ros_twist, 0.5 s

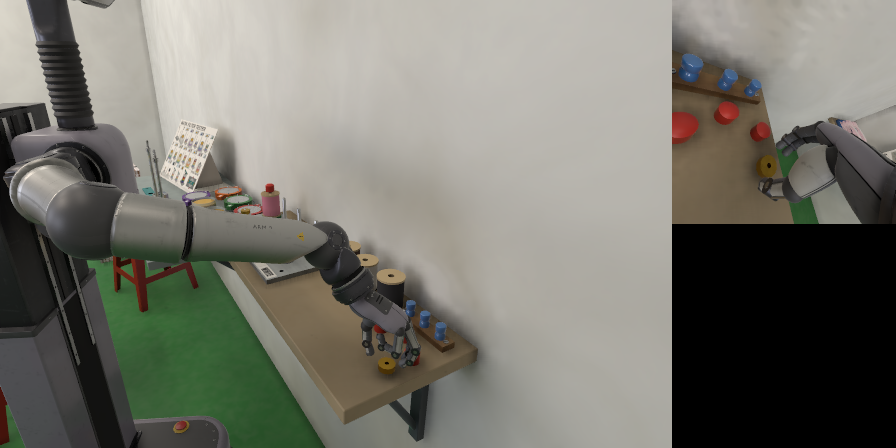R 606 -329 34, 0 0 -100, 89 -45 0, 41, tips 13 12 104, 20 66 105, 6 66 105, -8 34 55. Base. Camera 491 -835 462, 7 92 -38, 100 -7 -1

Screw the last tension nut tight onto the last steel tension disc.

twist: {linear: {x: -0.001, y: 0.001, z: -0.036}, angular: {x: 0.00, y: 0.00, z: 0.00}}
gripper: {position: 0.027}
thumb: {thumb_x: 0.000, thumb_y: 0.016, thumb_z: 0.000}
index: {index_x: 0.000, index_y: -0.017, index_z: 0.000}
middle: {middle_x: 0.000, middle_y: -0.017, middle_z: 0.000}
ring: {ring_x: 0.000, ring_y: 0.000, ring_z: 0.000}
cmd_vel: {linear: {x: 0.000, y: 0.000}, angular: {z: 0.000}}
